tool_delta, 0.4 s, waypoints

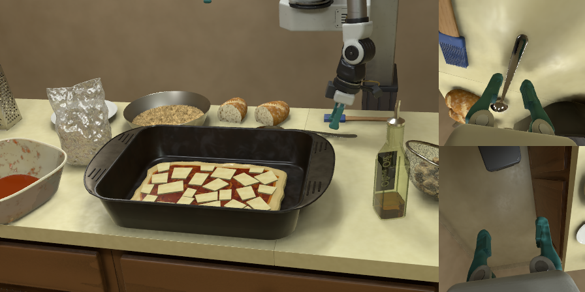R -60 428 1861, 0 100 0, -24 0 -97, 72. L 253 648 1328, -27 96 4, -15 0 -99, 29. Camera 697, -3 47 88, 100 7 0

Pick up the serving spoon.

R500500500 L409498529500488500500
